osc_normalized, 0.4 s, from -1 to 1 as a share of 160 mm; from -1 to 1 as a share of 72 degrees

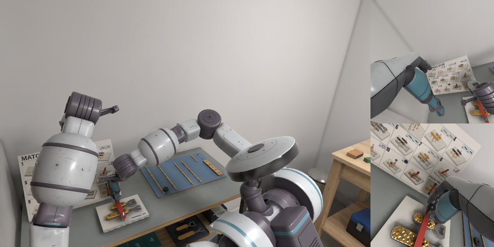R 745 234 73, 0 2 -100, 97 -25 0, 19, tips 19 36 153, 34 76 155, 8 75 154. L 658 397 450, 24 -8 -97, -97 -4 -24, 119, tips 22 14 152, 30 -130 154, 6 -130 154. Base. Camera -164 690 884, 64 -65 -40, -70 -71 3

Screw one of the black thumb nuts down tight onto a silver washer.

[-0.004, -0.004, -0.003, 0.001, -0.001, -0.510, 0.93, 0.000, 0.000, 0.000, 0.000, 0.000, 0.000, 0.000, 0.000, 0.000, 0.000, 0.000, 0.000, 0.000, 0.000, 0.000, -1.00, 0.000, 0.000, 0.000, 0.000, 0.000, 0.000, 0.000, 0.000, 0.000, 0.000, 0.000, 0.000]
